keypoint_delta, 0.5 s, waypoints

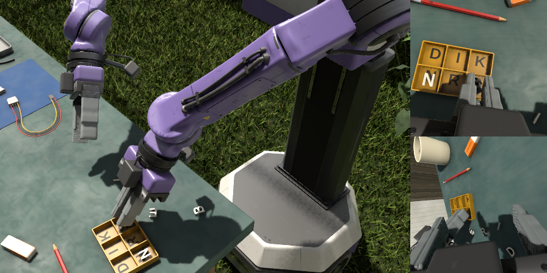R -230 591 588, -2 64 -77, -41 70 59, 94. L -149 663 457, -48 82 -31, -55 0 84, 12. Camera 698, 0 71 70, 100 0 0

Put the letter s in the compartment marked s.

R500500500502497497498503503 L500509500502500496497500504
